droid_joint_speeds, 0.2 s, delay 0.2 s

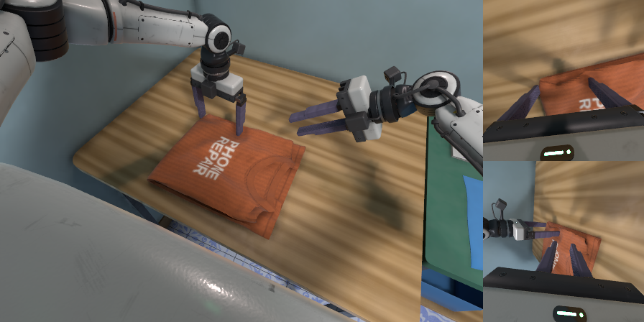R joints 64 20 -66 68 -76 60 -147, 560 63 911, 2 79 -61, -1 -61 -79, 34. L joints 94 36 -116 69 100 -69 23, 565 292 824, 1 2 -100, -13 -99 -2, 126. Torso joints 355. Base. Head 24 54. Camera 136 30 1314, 53 24 -81, 41 -91 0

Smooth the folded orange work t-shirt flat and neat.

[0.00, 0.00, 0.00, 0.00, 0.00, 0.00, 0.00, 0.74, 0.00, 0.01, 0.00, 0.00, 0.00, 0.00, -0.01, 0.02, 0.000, 0.000, 0.000, 0.00, 0.00, 0.00]
